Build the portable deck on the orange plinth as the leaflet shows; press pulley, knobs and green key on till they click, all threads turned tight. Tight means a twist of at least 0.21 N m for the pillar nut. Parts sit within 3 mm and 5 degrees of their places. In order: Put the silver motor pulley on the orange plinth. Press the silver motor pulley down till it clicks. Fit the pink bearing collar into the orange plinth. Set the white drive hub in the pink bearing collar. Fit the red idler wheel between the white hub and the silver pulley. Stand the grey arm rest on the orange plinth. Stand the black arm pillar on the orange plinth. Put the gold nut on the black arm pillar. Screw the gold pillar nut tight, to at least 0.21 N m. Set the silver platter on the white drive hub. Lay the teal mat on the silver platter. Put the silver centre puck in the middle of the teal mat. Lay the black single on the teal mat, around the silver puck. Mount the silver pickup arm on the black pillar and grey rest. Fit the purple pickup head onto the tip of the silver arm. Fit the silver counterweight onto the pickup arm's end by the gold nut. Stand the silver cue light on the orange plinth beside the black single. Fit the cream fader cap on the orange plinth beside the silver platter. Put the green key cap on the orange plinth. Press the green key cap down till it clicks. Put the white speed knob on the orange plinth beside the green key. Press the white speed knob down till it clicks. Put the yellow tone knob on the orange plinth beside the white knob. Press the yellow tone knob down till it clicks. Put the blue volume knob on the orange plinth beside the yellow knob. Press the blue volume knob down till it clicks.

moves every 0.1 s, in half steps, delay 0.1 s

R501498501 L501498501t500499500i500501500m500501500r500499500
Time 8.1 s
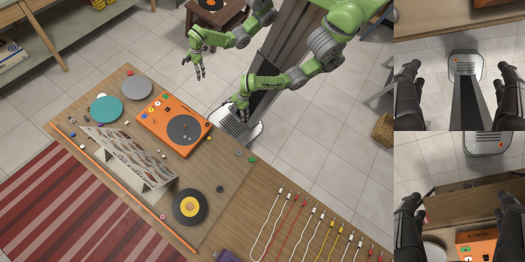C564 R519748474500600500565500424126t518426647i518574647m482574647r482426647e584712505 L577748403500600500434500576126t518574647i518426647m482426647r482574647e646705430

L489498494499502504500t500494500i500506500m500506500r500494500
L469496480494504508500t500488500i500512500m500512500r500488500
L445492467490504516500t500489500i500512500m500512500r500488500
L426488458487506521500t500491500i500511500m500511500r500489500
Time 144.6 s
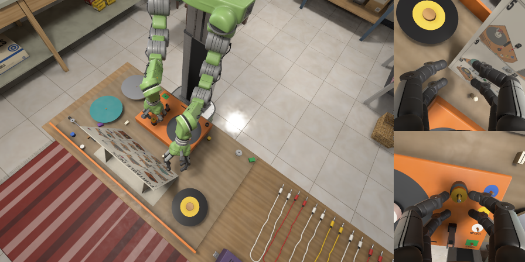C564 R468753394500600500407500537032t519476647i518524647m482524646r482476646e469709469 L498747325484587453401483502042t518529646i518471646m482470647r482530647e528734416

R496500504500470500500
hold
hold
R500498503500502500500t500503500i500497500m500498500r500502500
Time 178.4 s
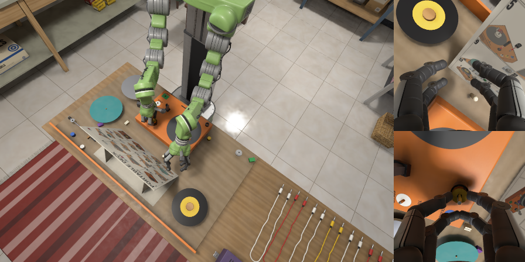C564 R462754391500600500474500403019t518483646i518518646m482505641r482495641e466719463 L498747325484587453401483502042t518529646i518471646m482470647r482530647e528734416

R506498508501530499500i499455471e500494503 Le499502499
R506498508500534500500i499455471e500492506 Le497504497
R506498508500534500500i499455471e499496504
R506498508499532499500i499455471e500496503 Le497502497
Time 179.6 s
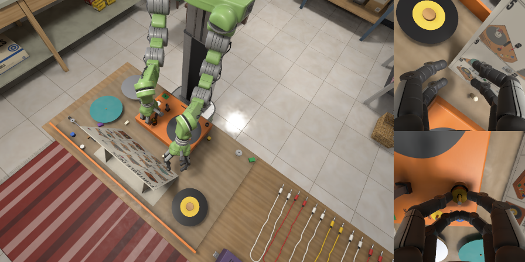C564 R463754392500600500444500417020t518483646i518519646m482505641r482495641e466718465 L498747325484587453401483502042t518529646i518471646m482470647r482530647e528734416

Ri498455471
Ri498455471
R500498503500500500500i498455471
Ri498455471
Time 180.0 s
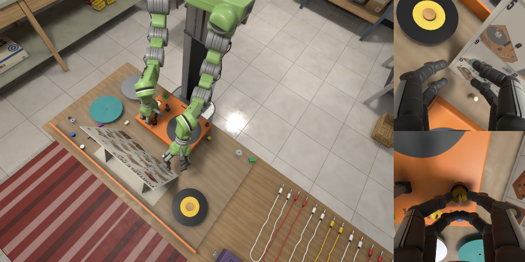C564 R463754392500600500445500417020t518483646i518518646m482505641r482495641e466718465 L498747325484587453401483502042t518529646i518471646m482470647r482530647e528734416

Rm500472480r500528480
hold
Rt501530484i500456474m500474482r500526482
Rt501516494i500477491m500488493r500512493
Rt500499500i500499500m500503500r500497500
Ri500501500m500505500r500495500
Rt500499500i500501500m500505500r500495500
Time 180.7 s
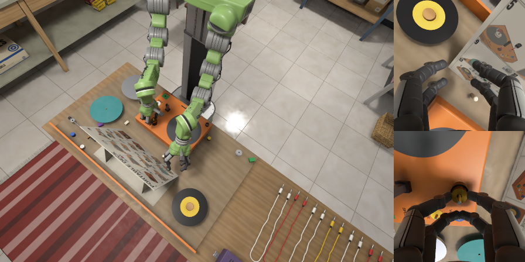C564 R463754392500600500445500416023t518481647i518520647m482507642r482494642e466718465 L498747325484587453401483502042t518529646i518471646m482470647r482530647e528734416

Rt500499499i500501499m500505500r500495500
Rt500498500i500503500
Rt501492500i500507500m500512503r500487503
Rm500513504r500486504
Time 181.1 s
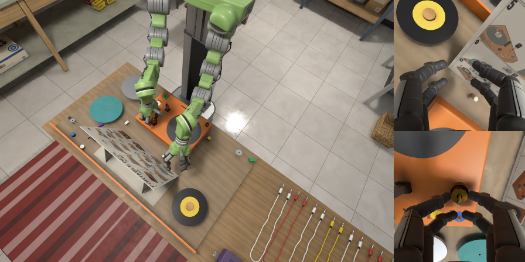C564 R463754392500600500445500417030t518477646i518523647m482513642r482487642e466718465 L498747325484587453401483502042t518529646i518471646m482470647r482530647e528734416

Rt501496500i500503500m500513504r500487504
hold
hold
R501482504500504500500t500501500m500502501 Lt500497500i500503500m500504500r500497500
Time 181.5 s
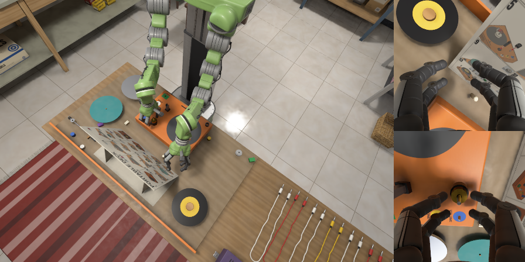C564 R463754392500600500445500417038t519473646i518527647m482525646r482474646e466718465 L498747325484587453401483502042t518529646i518471646m482470647r482530647e528734416

R503466506 Lt500498500m500504500
R500446506497502500500 Lt500492498i500513497m500513497r500487497
R493444510496500501500m500499500 Lt500498500i500502500m500502500r500497500
R463464520487500504500 Lt500493499i500509498m500510498r500491498
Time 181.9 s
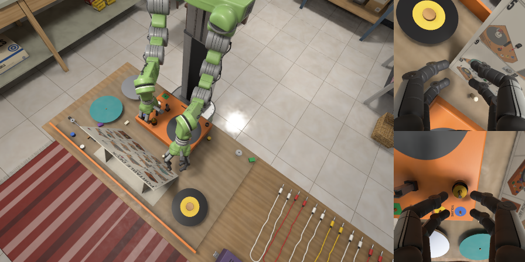C564 R463747392500600499443499418037t519474646i518526647m482527647r482474646e467713465 L498747324484587453401483502031t518524645i518478645m482478646r482523645e528734416

R435498534479500507500 Lt500502501i500496501m500496501r500504501
R417524541475500508500 Li500497501r500503501
R414534544473500510500 Lt500503501
R417538541473500510500
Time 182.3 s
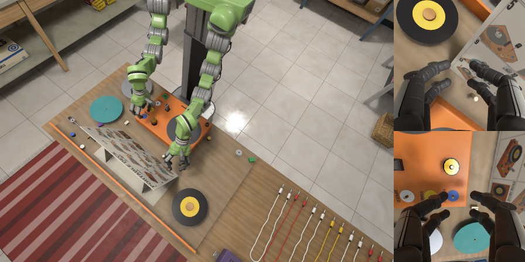C564 R450747398495599484444484419037t519474646i518526647m482526647r482474646e463721473 L498747325484587453401483502032t518525646i518477646m482477646r482524646e528734416

R422538538475500508500
R432532534477500508500
R441528531482500507500
R451522524484500507500
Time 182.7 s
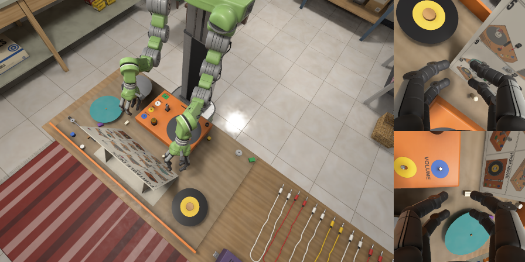C564 R434754404490594467445467423037t519474646i518526647m482526647r482474646e457739485 L498747325484587453401483502033t518525646i518476646m482475646r482525646e528734416

R460518520487502504500
R477510514
R492502508497500500500
hold
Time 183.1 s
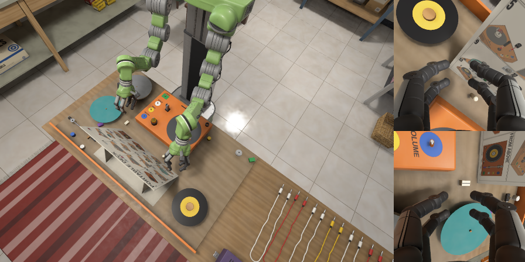C564 R428757407487591460446460426037t519474646i518526647m482526647r482474646e455747491 L498747325484587453401483502033t518525646i518476646m482475646r482525646e528734416

hold
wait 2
R500500500
hold
hold
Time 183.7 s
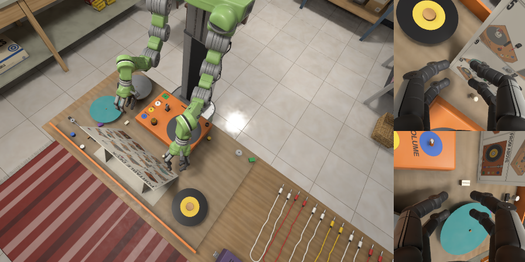C564 R427757407487591460446460426037t519474646i518526647m482526647r482474646e455747491 L498747325484587453401483502033t518525646i518476646m482475646r482525646e528734416

hold
R500496503 L500494503
R500488503e499490499 L500486503e499490499
R500476503e500476500 L500474503e499476499
R500462503e500464500 L500462503e500464500
